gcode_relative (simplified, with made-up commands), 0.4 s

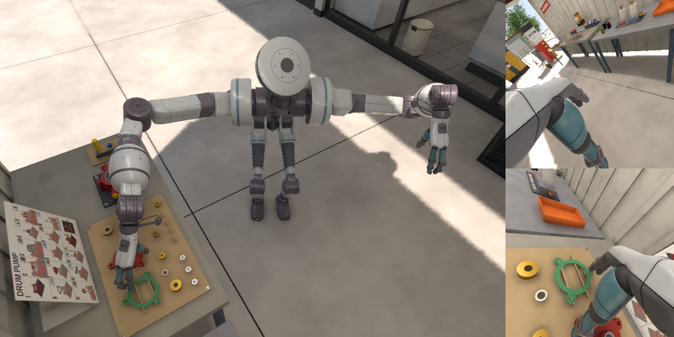R 874 -586 74, 0 0 -100, 96 -29 0, 119, tips 21 -14 152, 33 128 154, 9 131 155. L 508 569 259, 0 0 -100, -100 0 0, 119, tips 21 14 152, 30 -130 154, 6 -130 154. Base. Camera 1401 -158 1230, -66 1 -75, 2 100 0

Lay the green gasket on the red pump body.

T1 G91 G1 X54.0 Y19.3 Z-7.1 A-0.1 B-0.3 C-4.0 S119.0
